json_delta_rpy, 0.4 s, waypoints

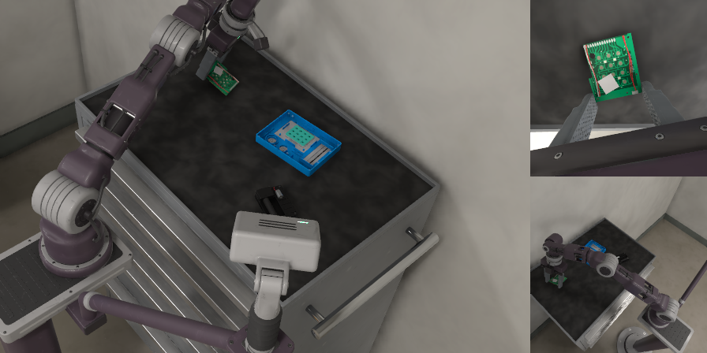R 615 238 44, -11 34 -93, -95 -31 0, 62. Camera -183 -699 1061, 49 45 -75, 74 -67 9

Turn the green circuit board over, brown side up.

{"arm": {"position": {"x": -3.2, "y": -3.4, "z": 16.6}, "rotation": {"roll": 16.3, "pitch": 5.2, "yaw": -16.9}, "grip": 0.55}}
